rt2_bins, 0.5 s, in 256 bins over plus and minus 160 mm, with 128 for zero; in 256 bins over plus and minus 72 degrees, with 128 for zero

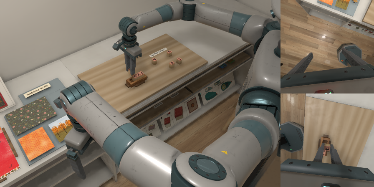R 669 -95 104, 0 0 -100, 90 -43 1, 25. L 491 485 288, 0 0 -100, 0 -100 0, 128. Camera 182 791 996, 30 -62 -73, -90 -43 -1

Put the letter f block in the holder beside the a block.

0 126 131 123 128 128 127 221 128 128 128 128 128 128 0
